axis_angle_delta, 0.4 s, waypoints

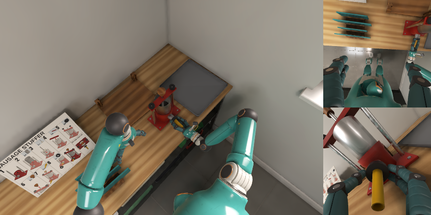R 494 -358 857, 100 1 0, 1 -75 -66, 45, tips 0 -32 146, 12 31 147, -12 30 146. L 438 -30 1227, 0 0 -100, 0 -100 0, 126, tips 0 75 145, 12 -74 147, -12 -74 147. Base. Camera 126 46 2076, 36 -30 -88, -72 -69 -6

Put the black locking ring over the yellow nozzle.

right position: -0.1 0.0 0.0; rotation: -1.00 -0.02 -0.02 45.2; gripper: 5.1; thumb: 0.0 -0.3 0.0; index: 0.0 0.3 0.0; middle: 0.0 0.3 0.0
left position: 0.0 0.0 0.0
base: 0.0 0.0 0.0
